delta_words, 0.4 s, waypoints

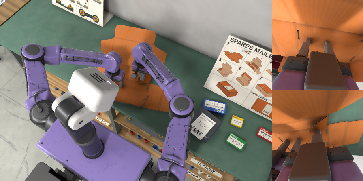R 2 1072 687, 0 100 0, 96 0 -27, 0. L -139 1116 674, 0 100 1, 96 0 -29, 50. Base. Camera 1131, -3 87 49, 100 3 0

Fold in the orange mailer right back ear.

R right 22 up 5 near 18 tipaway 1 tipleft 5 L left 1 down 10 near 1 tipaway 0 open 1 B500500500
